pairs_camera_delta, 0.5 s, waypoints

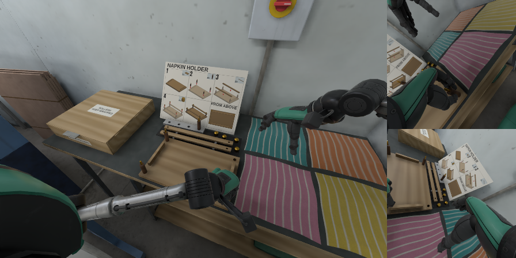R 260 30 483, 4 74 68, -47 -58 66, 96, tips 15 -12 123, 21 106 124, 4 106 125, -13 107 122, -28 104 102. L 102 214 484, 5 74 67, -67 52 -53, 10, tips 15 -34 124, 23 -58 125, 6 -59 125, -11 -43 56, -22 -42 51. Base. Head 22 38. Camera 547, -3 -74 -67

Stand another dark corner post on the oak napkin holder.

R: position x=+0 y=+0 z=+0 | L: position x=+0 y=+1 z=+1 rotation rx=-0.1 ry=-0.4 rz=+0.4 grip=+6 thumb thumb_x=+0 thumb_y=+3 thumb_z=+0 index index_x=+0 index_y=-4 index_z=+0 middle middle_x=+0 middle_y=-2 middle_z=+0 ring ring_x=+1 ring_y=+1 ring_z=+0 little little_x=+0 little_y=+0 little_z=+0 | base forward=+0 left=+0 turn_left=+0.0 | head pan=+0.2 tilt=-0.2
